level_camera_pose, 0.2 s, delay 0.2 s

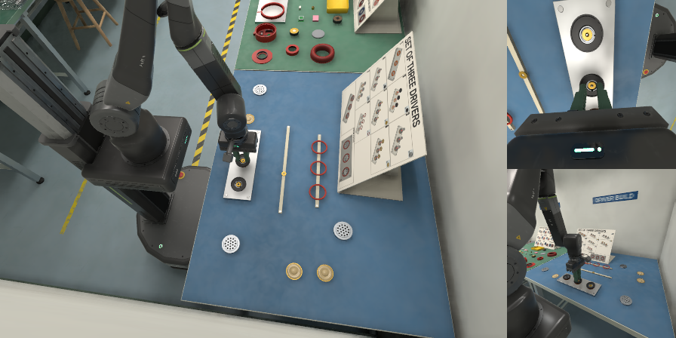R -110 799 476, 0 100 0, -99 0 14, 19. Base. Camera 840, -8 88 47, 100 9 0
R472700369500600500401500514019 B500500500

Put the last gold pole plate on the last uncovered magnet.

R487694363
